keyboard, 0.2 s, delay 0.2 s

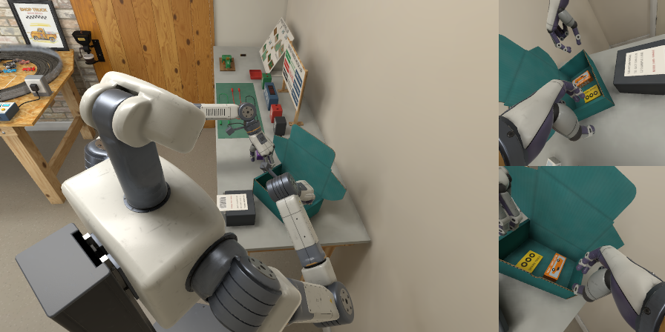R 203 766 603, 1 99 13, 81 -9 57, 28, tips 15 26 124, 24 68 126, 6 68 125, -10 41 66, -21 39 60. L 85 786 803, 1 100 3, -71 -1 71, 61, tips 15 -9 124, 24 -85 125, 6 -85 125, -10 -40 66, -21 -39 59. Base. Camera 915, 4 71 71, 100 -5 0

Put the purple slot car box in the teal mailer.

R> d29 r35 s6 i10 e4 L> a5 f11 w43 i3 q10 l1 z7
